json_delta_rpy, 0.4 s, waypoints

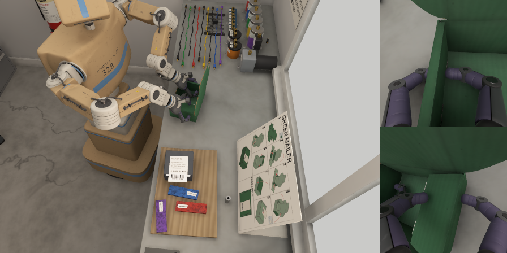R 520 -78 52, 49 42 -76, 24 -91 -34, 49, tips 0 -32 131, 0 34 132. L 516 88 4, 73 18 -65, 17 -98 -8, 5, tips 0 10 127, 0 -12 131. Base. Camera 738 -817 1101, -15 52 -84, 95 30 2

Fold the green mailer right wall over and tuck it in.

{"right": {"position": {"x": 1.6, "y": -4.3, "z": -14.0}, "rotation": {"roll": -15.1, "pitch": -4.4, "yaw": -10.2}, "grip": 0.23, "thumb": {"thumb_x": 0.0, "thumb_y": 1.9, "thumb_z": -0.5}, "index": {"index_x": 0.0, "index_y": -8.1, "index_z": -2.2}}, "left": {"position": {"x": -1.1, "y": -1.5, "z": -9.1}, "rotation": {"roll": 0.4, "pitch": -1.5, "yaw": 0.3}, "grip": 0.00, "thumb": {"thumb_x": 0.0, "thumb_y": -1.9, "thumb_z": -0.2}, "index": {"index_x": 0.0, "index_y": 11.0, "index_z": -6.6}}, "base": {"forward": -0.1, "left": -0.1, "turn_left": 0.0}}
